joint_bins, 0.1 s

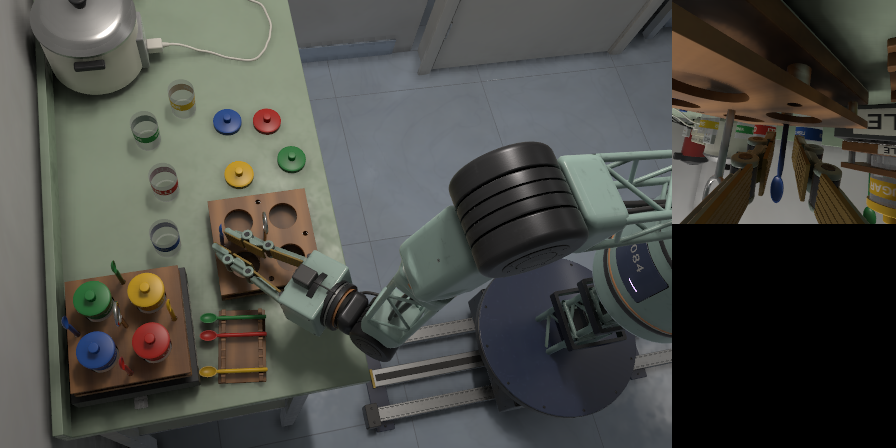R joints -4 67 110 50 -72 -2, 940 -177 79, 68 -67 -29, 70 71 0, 25. Torso joints 257. Camera 966 273 1267, -18 -36 -92, -97 20 12

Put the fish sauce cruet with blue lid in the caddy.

127 128 129 129 127 129 36 128
